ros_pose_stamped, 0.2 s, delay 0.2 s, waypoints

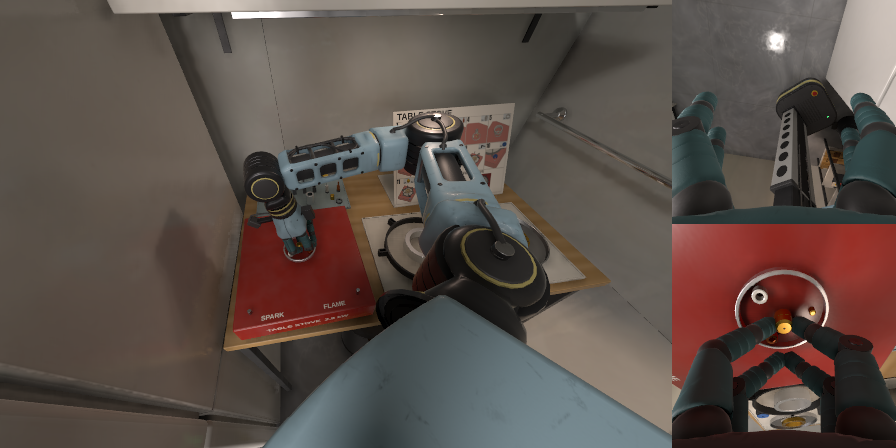R 385 -280 945, -12 -22 -97, 69 -72 8, 9, tips 18 -13 131, 19 13 131, -19 6 129, -19 -5 129. L 156 459 1133, -4 7 -100, 83 -55 -7, 112, tips 19 66 131, 19 -66 131, -19 -66 131, -19 66 131. Base. Head -50 47. Camera 102 -60 1395, 44 -52 -74, -76 -64 0
right_pose: {position: {x: 0.3845, y: -0.2802, z: 0.9448}, orientation: {x: 0.922, y: 0.366, z: -0.097, w: 0.083}}
right_gripper: {position: 0.0094}
right_thumb: {thumb_x: 0.0183, thumb_y: -0.0127, thumb_z: 0.1305}
right_index: {index_x: 0.0186, index_y: 0.0128, index_z: 0.1308}
right_middle: {middle_x: -0.0186, middle_y: 0.0057, middle_z: 0.1293}
right_ring: {ring_x: -0.0186, ring_y: -0.0051, ring_z: 0.1290}
left_pose: {position: {x: 0.1556, y: 0.4594, z: 1.1328}, orientation: {x: -0.880, y: -0.473, z: 0.004, w: 0.041}}
left_gripper: {position: 0.1117}
left_thumb: {thumb_x: 0.0186, thumb_y: 0.0661, thumb_z: 0.1311}
left_index: {index_x: 0.0186, index_y: -0.0661, index_z: 0.1310}
left_middle: {middle_x: -0.0186, middle_y: -0.0661, middle_z: 0.1310}
left_ring: {ring_x: -0.0186, ring_y: 0.0661, ring_z: 0.1310}
base: {forward: 0.0000, left: 0.0000, turn_left: 0.000}
head: {pan: -0.870, tilt: 0.827}

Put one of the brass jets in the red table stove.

right_pose: {position: {x: 0.3839, y: -0.2790, z: 0.9429}, orientation: {x: 0.940, y: 0.316, z: -0.102, w: 0.078}}
right_gripper: {position: 0.0000}
right_thumb: {thumb_x: 0.0186, thumb_y: -0.0008, thumb_z: 0.1256}
right_index: {index_x: 0.0186, index_y: -0.0070, index_z: 0.1211}
right_middle: {middle_x: -0.0186, middle_y: -0.0098, middle_z: 0.1214}
right_ring: {ring_x: -0.0186, ring_y: 0.0098, ring_z: 0.1212}
left_pose: {position: {x: 0.1562, y: 0.4591, z: 1.1330}, orientation: {x: -0.880, y: -0.473, z: 0.003, w: 0.041}}
base: {forward: 0.0000, left: 0.0001, turn_left: 0.000}
head: {pan: -0.880, tilt: 0.826}
